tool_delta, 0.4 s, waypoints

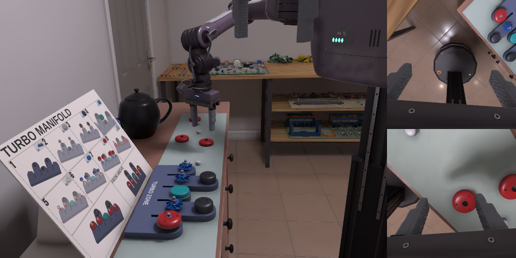R 15 379 1036, 0 100 -1, -75 0 66, 65. L 107 39 480, 0 100 0, -56 0 83, 110. Camera 475, -2 35 93, 100 5 0

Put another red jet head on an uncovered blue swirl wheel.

R458525537500500500500 L500500500500500500500
